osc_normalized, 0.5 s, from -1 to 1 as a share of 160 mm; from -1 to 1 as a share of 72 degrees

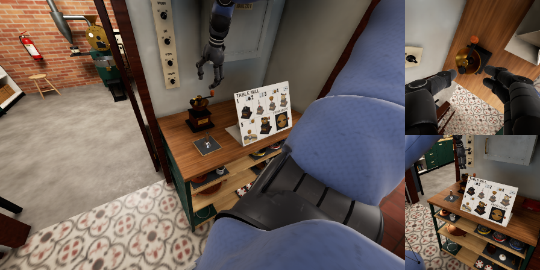R 608 -620 320, 31 -9 -95, -95 -8 -30, 58, tips 0 -46 177, 15 35 178, -15 35 178. Base. Head -46 40. Camera 112 -70 576, 53 -55 -65, -72 -70 0

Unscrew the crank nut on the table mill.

[0.292, -0.043, -0.147, 0.137, 0.132, -0.420, 0.48, 0.000, 0.062, -0.007, 0.000, -0.037, -0.006, 0.000, -0.037, -0.006, 0.000, 0.000, 0.000, 0.000, 0.000]
